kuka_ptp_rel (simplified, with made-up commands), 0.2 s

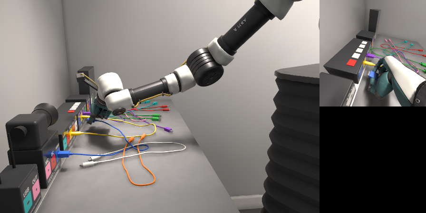R joints 12 41 55 -8 -67 131, 362 -728 816, 37 -31 -88, -60 -80 3, 6, tips 16 33 106, 18 64 108, 7 44 63, -10 42 57, -22 41 51. Torso joints 384. Base. Camera 707 177 1132, -58 -77 -26, -80 60 0

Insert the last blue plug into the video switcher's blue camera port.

PTP_REL {A1 -0.96, A2 0.15, A3 1.28, A4 0.33, A5 -0.60, A6 0.39}
GRIP(0.0)
